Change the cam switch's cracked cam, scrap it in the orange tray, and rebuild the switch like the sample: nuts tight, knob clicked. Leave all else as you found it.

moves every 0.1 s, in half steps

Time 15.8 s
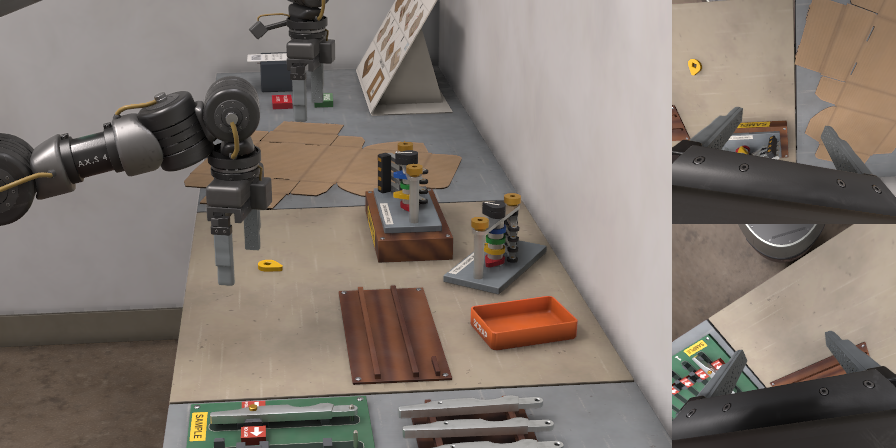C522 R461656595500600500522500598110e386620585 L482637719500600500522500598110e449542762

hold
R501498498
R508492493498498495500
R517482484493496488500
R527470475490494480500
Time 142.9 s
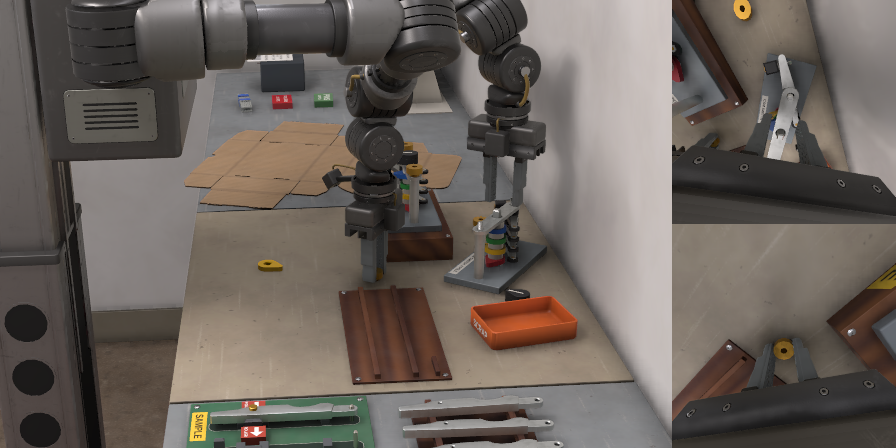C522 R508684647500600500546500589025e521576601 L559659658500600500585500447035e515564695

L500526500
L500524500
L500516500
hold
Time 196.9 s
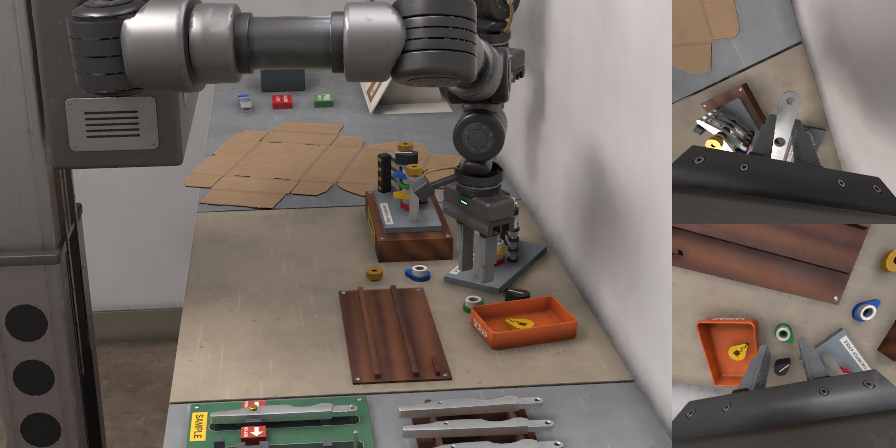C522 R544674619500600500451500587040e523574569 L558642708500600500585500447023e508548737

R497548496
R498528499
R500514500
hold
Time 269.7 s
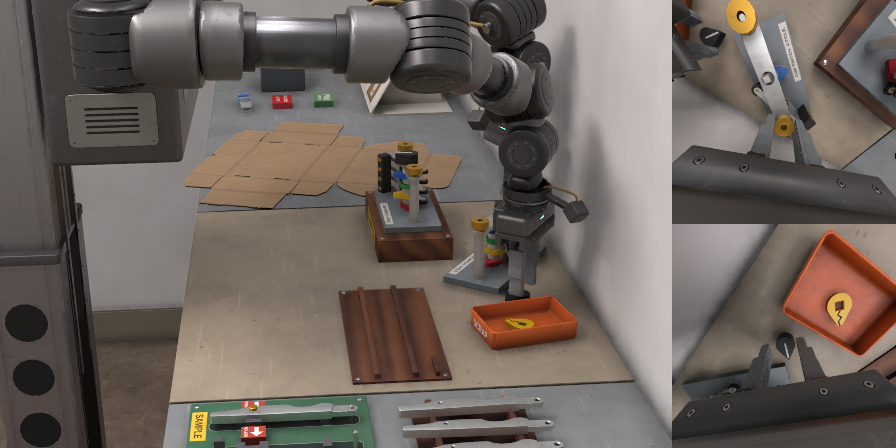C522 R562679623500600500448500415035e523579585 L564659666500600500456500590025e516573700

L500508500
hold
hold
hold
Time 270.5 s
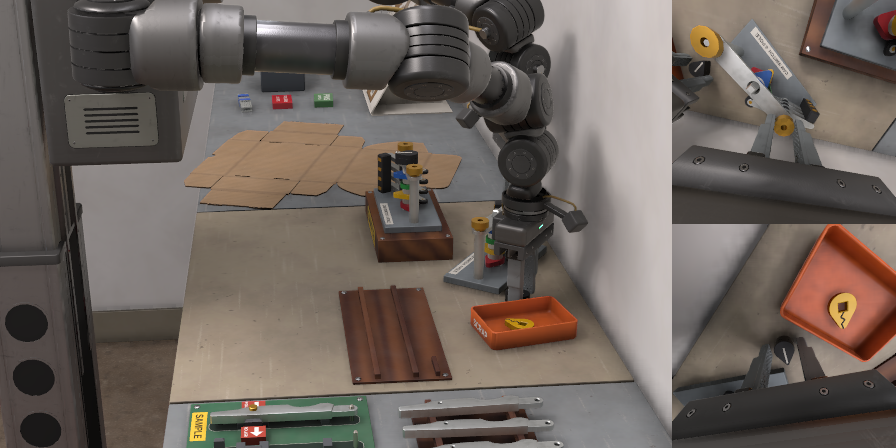C522 R562683623500600500447500415035e523582586 L564660665500600500500500600025e516572699

R499514502 L500502500500604500500e499474497
R500508500 L500502500500606500500
L500502500500606500500
L500502500500606500500
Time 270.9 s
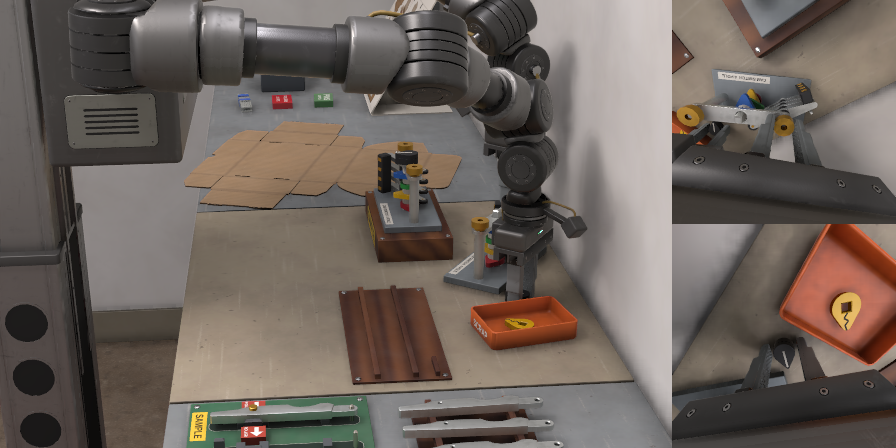C522 R562685623500600500447500415035e523584586 L564660665500600500570500571025e516567698

L500502500500606500500e500496500
L500502500500606500500e501504503
L500502500500606500500e501504503
L500502500500608500500e500500500
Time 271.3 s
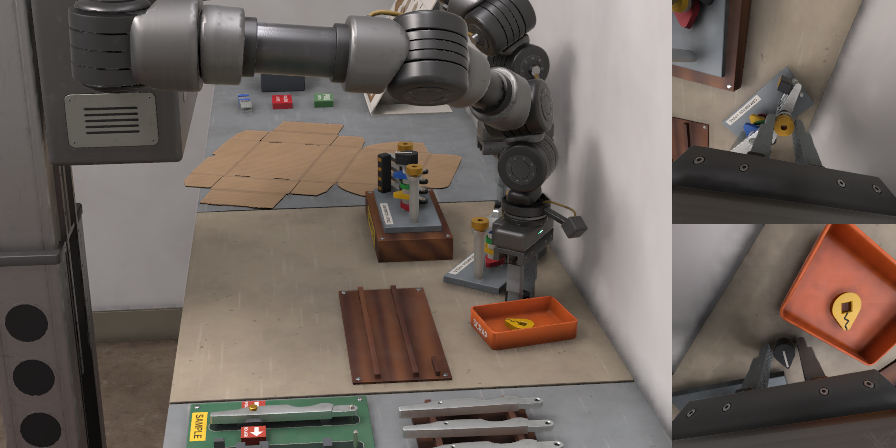C522 R562685623500600500447500415035e523584586 L564660665500600500600500500025e516566698

L500502500500606500500e500500500
L500502500500602500500e500502500
L500502500500588500500e500504500
L500500500500570500500
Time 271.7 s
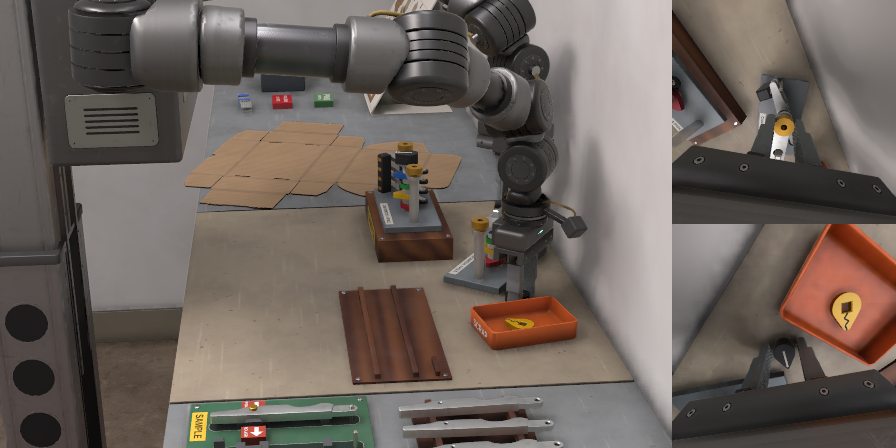C522 R562685623500600500447500415035e523584586 L564660665500600500577500436025e516566698

L499500502500538500500
L499500502500514500500
hold
hold
R500500500500500500465 L500502500502500501510
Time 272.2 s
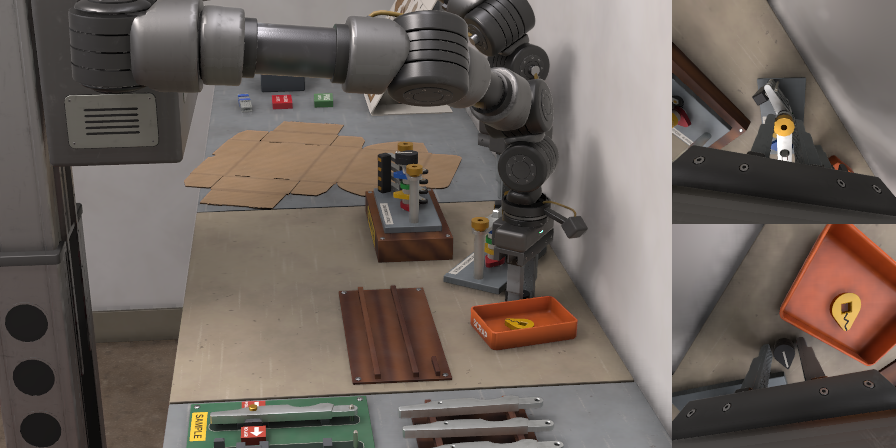C522 R562685623500600500447500415035e523584586 L564660665500600500569500428025e515565698

L500502500502500501508
R500500500
hold
R500498500 L500498500500496500500
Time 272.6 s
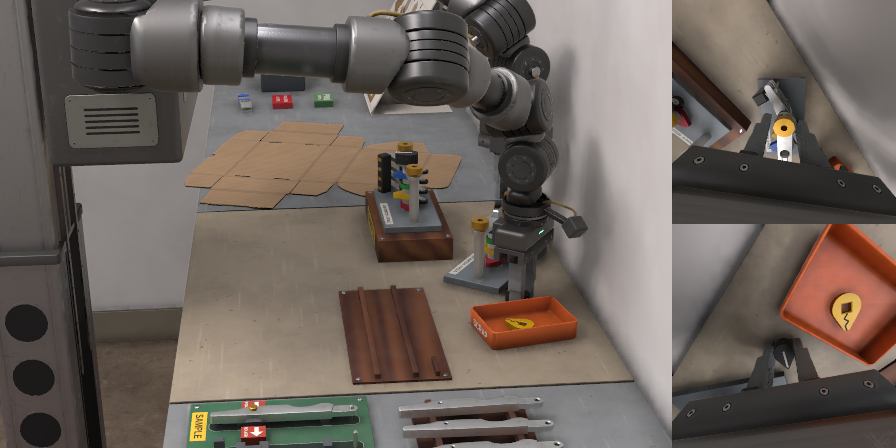C522 R562685623499600500447500415026e523584586 L564660666500600500569500428035e515566698

R499486502 L500498500500474500500
R500470500 L500498500498446499500
R500450500 L497500501500420500500
R496438500 L497500501500402500500
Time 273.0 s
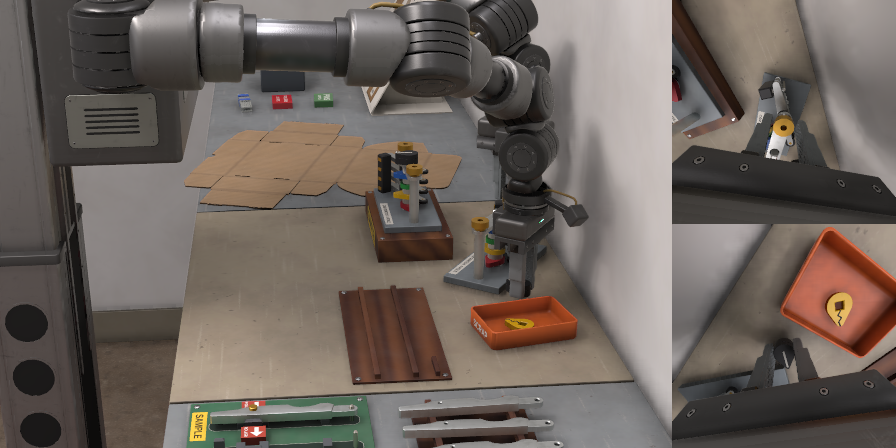C522 R562679623500600500447500415026e524579585 L564660666500600500590500457033e516568699

R487442499 L498500499500396500500
R476454495 L500498500500394500500
R458460491 L500500500500394500500e502512501
R442460488 L500500500500394500500e502502501
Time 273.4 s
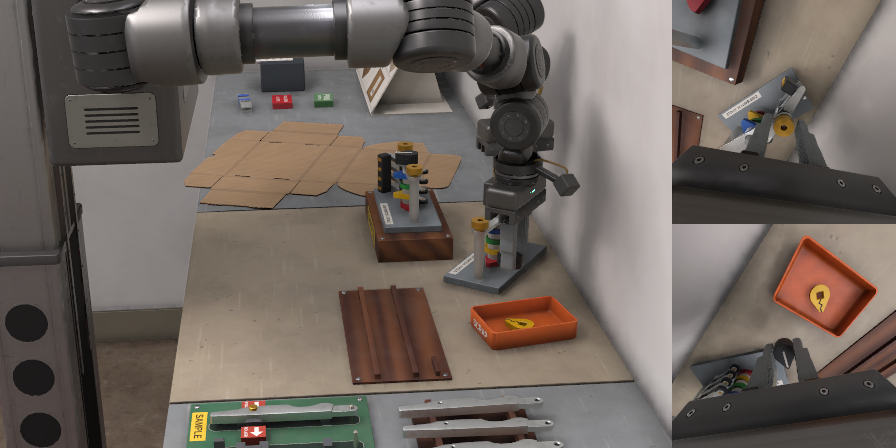C522 R557668622500600500447500415026e524571578 L564660666500600500594500533033e516572700

R425454485 L498500499500396500500e502498501
R415450482 L498500499500394500500e500502500
R424452484 L500498500500394500500e503500499
R437462488 L500500500500392500500e501500498
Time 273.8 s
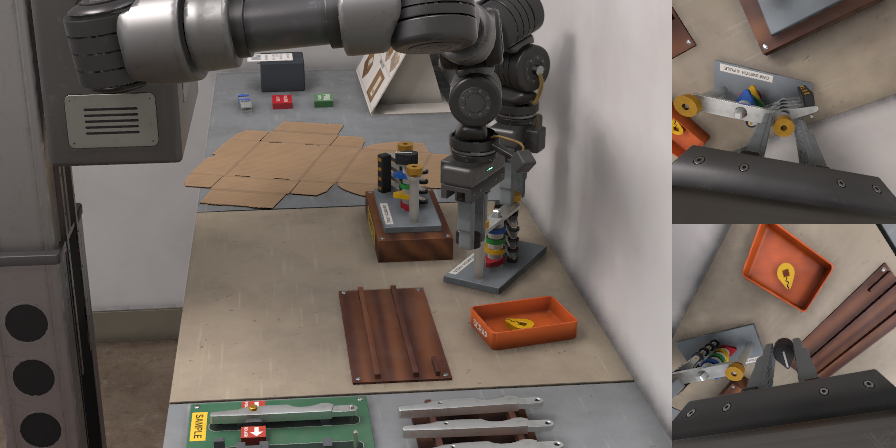C522 R541658619500600500447500415026e522563567 L564660666500600500544500590033e516572700

R457474493 L500500500500394500500
R474486494 L500500500500396500500
R489494499 L502500501500412500500
L500502500500432500500
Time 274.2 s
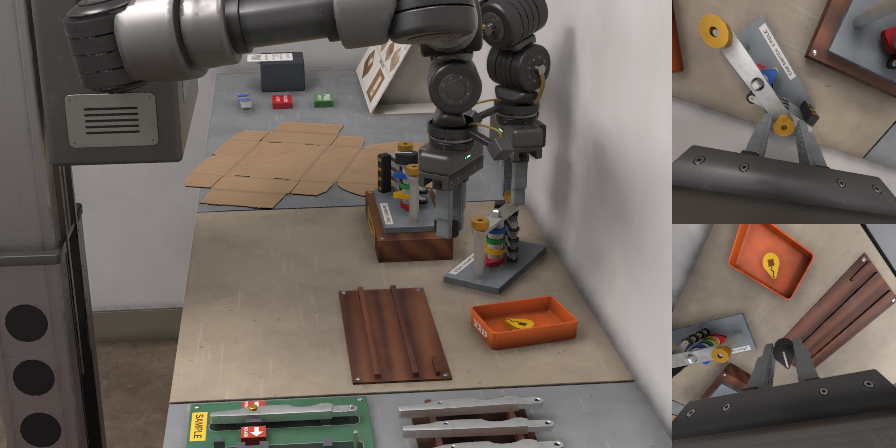C522 R534654618500600500447500415026e521560564 L564660665500600500472500596033e516575699

L500500500500462500500
L499498502500486500500
R498500499
hold
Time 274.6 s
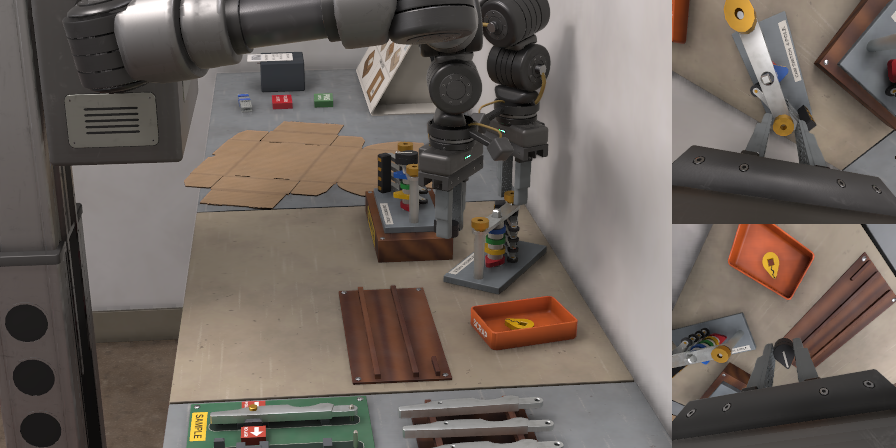C522 R534654618499600500447500415026e521560564 L564660666500600500456500590033e516576699

L500500500500502500487
hold
L498500499500500500500
hold
